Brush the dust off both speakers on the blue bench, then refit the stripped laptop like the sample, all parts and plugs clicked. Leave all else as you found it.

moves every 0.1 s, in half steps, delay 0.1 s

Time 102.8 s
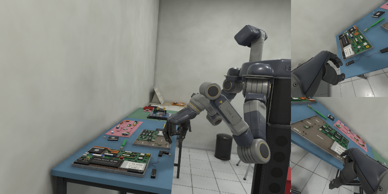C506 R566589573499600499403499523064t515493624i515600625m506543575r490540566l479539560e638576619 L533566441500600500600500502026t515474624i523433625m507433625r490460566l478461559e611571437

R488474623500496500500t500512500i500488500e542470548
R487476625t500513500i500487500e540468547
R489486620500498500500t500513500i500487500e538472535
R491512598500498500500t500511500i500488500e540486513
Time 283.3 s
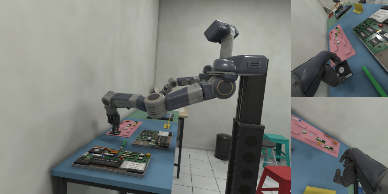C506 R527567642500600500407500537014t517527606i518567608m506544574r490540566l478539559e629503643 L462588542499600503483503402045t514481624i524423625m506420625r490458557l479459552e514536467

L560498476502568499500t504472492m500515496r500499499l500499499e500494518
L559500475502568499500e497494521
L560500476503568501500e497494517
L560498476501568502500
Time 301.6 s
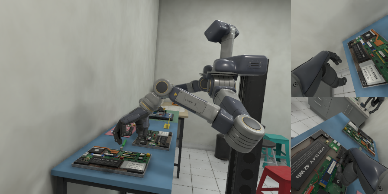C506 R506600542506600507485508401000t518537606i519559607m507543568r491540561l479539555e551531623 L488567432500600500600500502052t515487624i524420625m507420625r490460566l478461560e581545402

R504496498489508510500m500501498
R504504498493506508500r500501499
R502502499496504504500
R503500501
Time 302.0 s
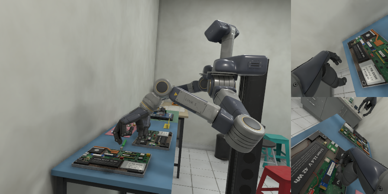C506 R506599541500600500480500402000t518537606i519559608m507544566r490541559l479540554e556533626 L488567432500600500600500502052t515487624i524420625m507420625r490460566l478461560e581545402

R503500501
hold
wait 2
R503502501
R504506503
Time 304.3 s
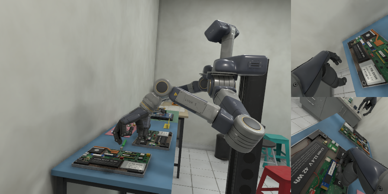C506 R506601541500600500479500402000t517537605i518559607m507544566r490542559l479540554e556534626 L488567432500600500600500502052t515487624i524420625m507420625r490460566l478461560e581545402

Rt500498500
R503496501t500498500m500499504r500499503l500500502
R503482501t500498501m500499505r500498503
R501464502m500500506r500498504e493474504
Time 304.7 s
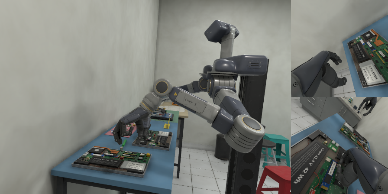C506 R506599541500600500479500402003t517534606i518561607m507543569r490541561l479540555e557534626 L488567432500600500600500502052t515487624i524420625m507420625r490460566l478461560e581545402

R503458501t500499501m500500504r500499503l500500502e493472504
R503462501
R503476501m500500502r500500502l500500502
R501490502
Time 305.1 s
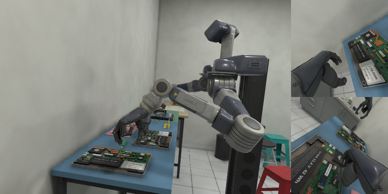C506 R506592541500600500479500402004t517533607i518561607m507543573r490540564l478540557e556529627 L488567432500600500600500502052t515487624i524420625m507420625r490460566l478461560e581544402

Rr500501501
Rr500501501l500499501
hold
hold
R486500534500506500500t500492500i499508500l501500501
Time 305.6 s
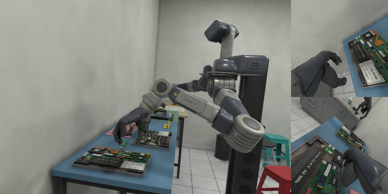C506 R506592541500600500479500402004t517533607i518561607m507544574r490540566l478539559e556529628 L488567432500600500600500502052t515487624i524420625m507420625r490460566l478461560e581544402

R467502568500514500500
R455502592500518500500e531504522
R451502603500520500500e528502520
R449502608500522500500e523504515
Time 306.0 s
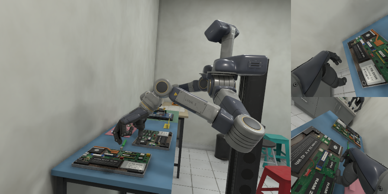C506 R498592556500600500469500405015t517526607i517568608m507544574r490540566l479539560e561530631 L488567432500600500600500502052t515487624i524420625m507420625r490460566l478461560e581544402

R449504607499520498500e519504511
R448504605500520500500e509504504
R449504607500520500500e503502501
R449502607500522500500
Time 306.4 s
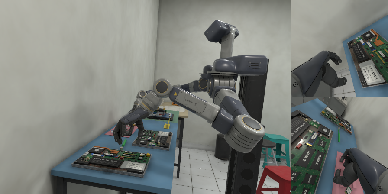C506 R486593580501600499454500411016t517525607i517569608m507544574r490540566l479539560e565531634 L488567432500600500600500502052t515487624i524420625m507420625r490460566l478461560e581545402

R448502605500522500500
R453504598500518500500
R458506586500516500500
R473504556500512500500
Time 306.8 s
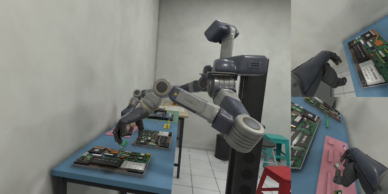C506 R474594602501600498442499419016t517525607i517569608m507544574r490540566l479539560e563532632 L488567432500600500600500502052t515487624i524420625m507420625r490460566l478461560e581545402

R488502526503506501500e487492493
R498500510503502501500
hold
hold
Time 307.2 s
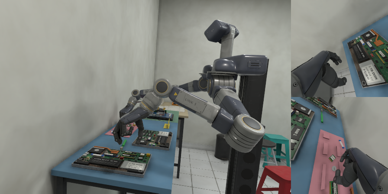C506 R471595608501600499438500422016t517525607i517569608m507544574r490540566l479539560e560531630 L488567432500600500600500502052t515487624i524420625m507420625r490460566l478461560e581544402

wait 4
R502498499
hold
hold
hold
R503520501501498502500
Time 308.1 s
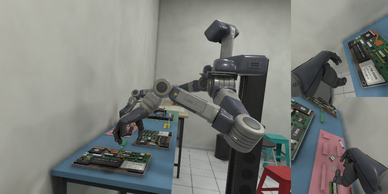C506 R471595608501600499438500421016t517525607i517569608m507544574r490540566l479539560e560531630 L488567432500600500600500502052t515487624i524420625m507420625r490460566l478461560e581544402

R503538501502494504500
R501542502
R501534502501496502500
R503522501
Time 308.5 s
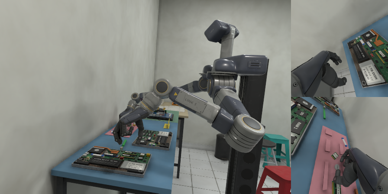C506 R470602608499600499440499420016t517525607i517569608m507544574r490540566l479539560e559535628 L488567432500600500600500502052t515487624i524420625m507420625r490460566l478461560e581544402

R503510501
R503502501
hold
hold
Rt500505500i500495500
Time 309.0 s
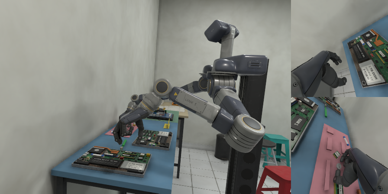C506 R471605608499600500441499419016t517525607i517569607m507544574r490540566l479539560e558537627 L488567432500600500600500502052t515487624i524420625m507420625r490460566l478461560e581544402

hold
hold
Ri501495500
Rt500501500
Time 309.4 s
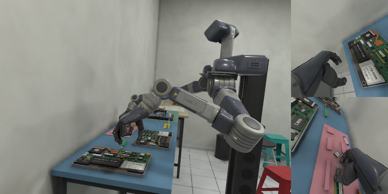C506 R471605608499600500441499419008t517530607i518563608m507544574r490540566l479539560e558537627 L488567432500600500600500502052t515487624i524420625m507420625r490460566l478461560e581544402

Rt500502500i500495500
Ri499500500
Rt500501499i500498499m500500499r500500499l500500499
Rt501503498i501497498m500500497r500500497l500500497
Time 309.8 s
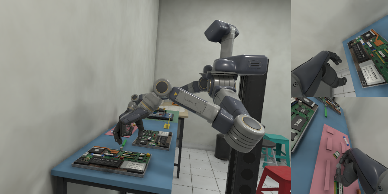C506 R471605608499600500441499419007t517531607i518561608m507544574r490540566l479539560e558537627 L488567432500600500600500502052t515487624i524420625m507420625r490460566l478461560e581544402

Ri501496498
R502490499t500503498i501495498m500500497r500500497l501500497
R504476498m500500497r500500497l501500498
R503464501m500500497r500500497l500500498
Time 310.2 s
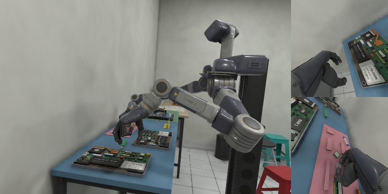C506 R471603608499600500441499419006t518531606i518561608m507544570r490540562l479539556e559536627 L488567432500600500600500502052t515487624i524420625m507420625r490460566l478461560e581544402

R503458501m500500497r500500497l500500498e499474512
R502466499
R503482501m500500497r500501498l500501498
R502494499
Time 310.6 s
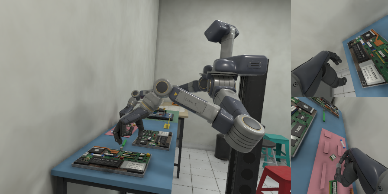C506 R471596608499600500441499419006t518531606i518561608m507544567r490540560l479540554e559532629 L488567432500600500600500502052t515487624i524420625m507420625r490460566l478461560e581545402

hold
Rm500501499r499501499l500501499
R503498501
hold
R515496495500510500500
R537492481500526500500
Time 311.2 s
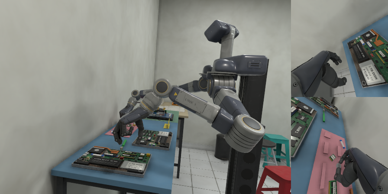C506 R471596608499600500441499419006t518531606i518561608m507545565r490542558l478541552e559532630 L488567432500600500600500502052t515487624i524420625m507420625r490460566l478461560e581545402

R555490472499538503500
R568492466497546504500e582478548
R574496460497550504500e573456542
R571500459496548502500e556450530
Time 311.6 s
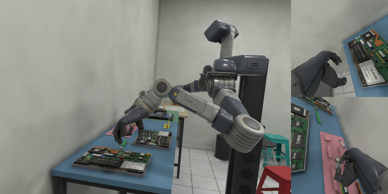C506 R483595602498600500419498441006t518531606i518561608m507545565r490542558l478541552e579526642 L488567432500600500600500502052t515487624i524420625m507420625r490460566l478461560e581545402

R567500459494544501500e547476519
R565500460494542501500e551522508
R569500459496548500500e558560500
R571498459496552502500e562592485
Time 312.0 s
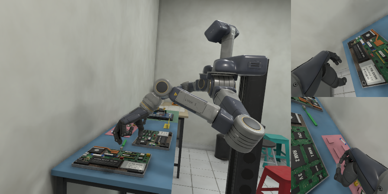C506 R496595595496600498406496467006t518531606i518561608m507545565r490542558l478541552e587525645 L488567432500600500600500502052t515487624i524420625m507420625r490460566l478461560e580544402

R574500460495554503500e559604470
R574502460495556503500e548596462
R560510468496546502500e528574463
R537520481497528499500
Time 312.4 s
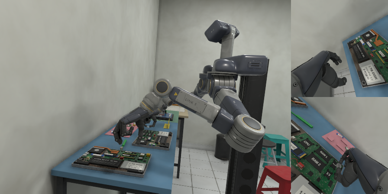C506 R512595586493600496400494508006t518531606i518561608m507545565r490542558l478541552e601546639 L488567432500600500600500502052t515487624i524420625m507420625r490460566l478461560e580544402

R518522491499512498500
R506516499
R503510501
R503504501502500499500
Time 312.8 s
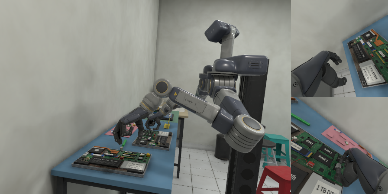C506 R517599583492600496402493521006t518531606i518561608m507545565r490542558l478541552e604553635 L488567432500600500600500502052t515487624i524420625m507420625r490460566l478461560e580544402

hold
hold
R503500501t499502499i501494497r500501499
R503506501498502501500
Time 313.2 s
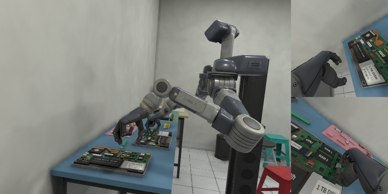C506 R517599583493600496402494521006t518531606i518561608m507545565r490542558l478541552e604553635 L488567432500600500600500502052t515487624i524420625m507420625r490460566l478461560e580545402

R505512502
R504510500
R504506500
hold
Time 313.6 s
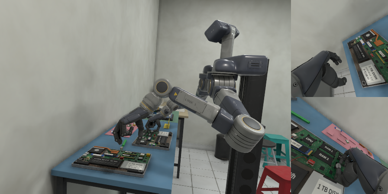C506 R518601583492600496403494522006t517531607i518561608m507545565r490543557l478541552e605554635 L488567432500600500600500502052t515487624i524420625m507420625r490460566l478461560e580545402

Ri501495498
hold
hold
Rt500501500i501497499
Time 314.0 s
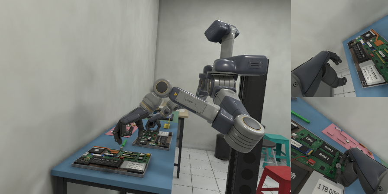C506 R518602583493600496403494522006t517532607i518561608m507545565r490543557l478541552e605554635 L488567432500600500600500502052t515487624i524420625m507420625r490460566l478461560e580545402

Rt500499500i500499500
Rt500498500i500501500
Rt500497501i499503500
Rt500496500i499504499
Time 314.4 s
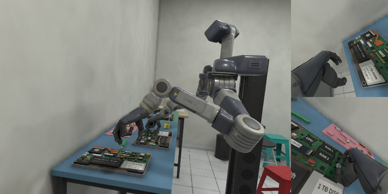C506 R518602583493600496403494522008t517530607i518562608m507545565r490543557l478541552e605554635 L488567432500600500600500502052t515487624i524420625m507420625r490460566l478461560e580545402

Rt500498500
Ri500503500m500499504r500498503l500498502
Rm500499505l501498503
R500490500i500501500m500499505r500498503
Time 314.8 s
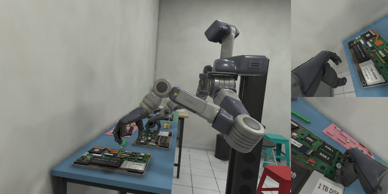C506 R518602583493600496403494522012t517528607i518566608m507544567r490541559l478540553e605554635 L488567432500600500600500502052t515487624i524420625m507420625r490460566l478461560e580545402

R500472500m500500504r500499503l501499502
R503458501m500500504r500499503l500500502
R503456501r500500502l500500502
R502466499r500500502l500500502
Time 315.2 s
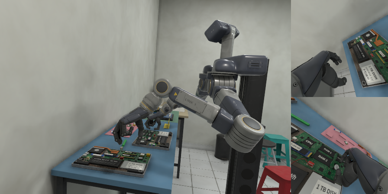C506 R518597583492600496403494522012t517528607i518566608m507544572r490540562l479539556e604553635 L488567432500600500600500502052t515487624i524420625m507420625r490460566l478461560e580545402

R503482501r500500502
Rm499500501r500500502l500500502
Rr500500502
Rm500500501l501500502
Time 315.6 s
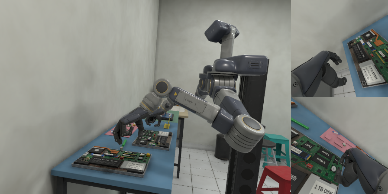C506 R518592583492600496403494522012t517528607i518566608m506543574r490540565l478539559e603551636 L488567432500600500600500502052t515487624i524420625m507420625r490460566l478461560e580545402

hold
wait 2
R474500533499512498500t500503500i500497500e485492505
R448500569499524498500t500503499i500498499m500500499r500501499l500500499
R432500591501530497500t500502500i500498500m499500500r500501500l500501500
